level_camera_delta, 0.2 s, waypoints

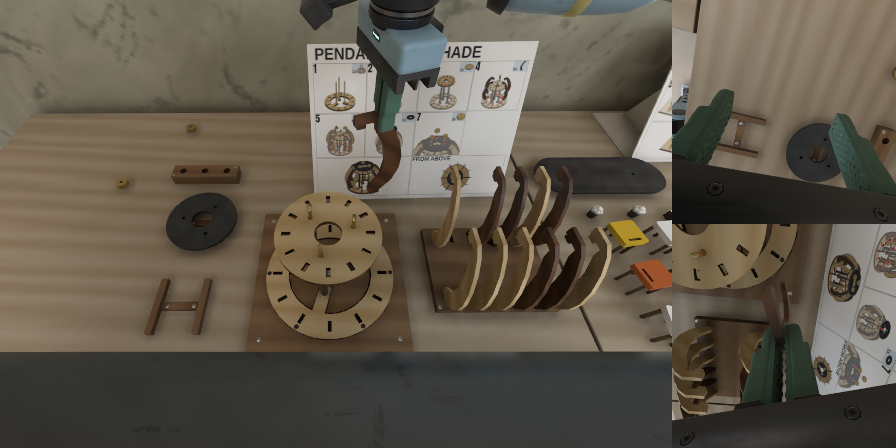R 64 255 334, 0 100 0, -33 0 95, 5. L -426 253 217, -21 98 -2, -5 1 100, 76. Base. Head 0 57. Camera 533, 0 84 54, 100 0 0

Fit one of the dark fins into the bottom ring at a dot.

R464522507501452501495 L500500500 B500500500
